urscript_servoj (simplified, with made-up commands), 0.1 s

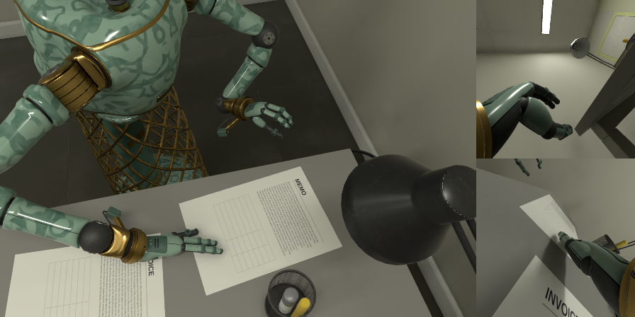R joints 123 95 30 113 -80 -21 -37, 363 -286 722, 20 4 -98, 76 62 18, 27, tips 47 87 63, 22 122 80, 3 131 83. L joints 58 28 44 103 -64 116 -53, 397 109 759, 96 -8 -26, -26 2 -97, 43, tips 13 -11 104, 18 -67 105, 4 -68 105. Torso joints 552. Camera 602 -443 1505, -29 47 -84, 85 53 0
right: servoj([2.1460, 1.6522, 0.5260, 1.9679, -1.3927, -0.3629, -0.6466])
right: rq_move(170)
right: set_thumb([0.047, 0.087, 0.063])
right: set_index([0.022, 0.122, 0.080])
right: set_middle([0.003, 0.131, 0.083])
left: servoj([1.0192, 0.4911, 0.7720, 1.7902, -1.1141, 2.0182, -0.9305])
left: rq_move(118)
left: set_thumb([0.013, -0.011, 0.104])
left: set_index([0.018, -0.067, 0.105])
left: set_middle([0.004, -0.068, 0.105])
set_torso([0.552])

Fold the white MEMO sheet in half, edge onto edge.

right: servoj([2.1233, 1.6122, 0.5129, 2.0320, -1.5212, -0.3244, -0.5167])
right: rq_move(175)
right: set_index([0.022, 0.120, 0.082])
right: set_middle([0.003, 0.128, 0.086])
left: servoj([1.0133, 0.4738, 0.7806, 1.7788, -1.1065, 2.0162, -0.9367])
left: rq_move(117)
